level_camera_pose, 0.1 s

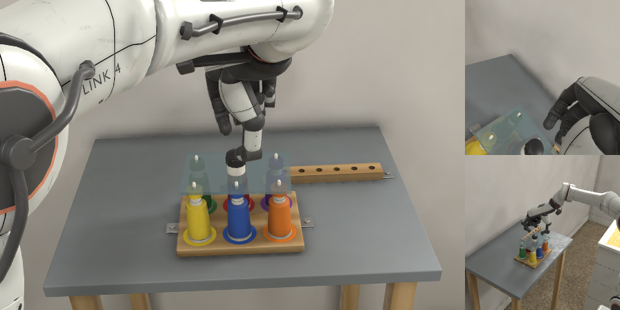R -19 461 720, -1 100 2, -32 -2 95, 34, tips 22 28 161, 22 105 162, 9 62 105, -14 57 93, -31 56 84. Camera 627, -3 55 83, 100 5 0
R495615430499600502468498595034t500500500i500500500m500500500r500500500l500500500

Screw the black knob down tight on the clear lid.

R493607423499600501468498595034
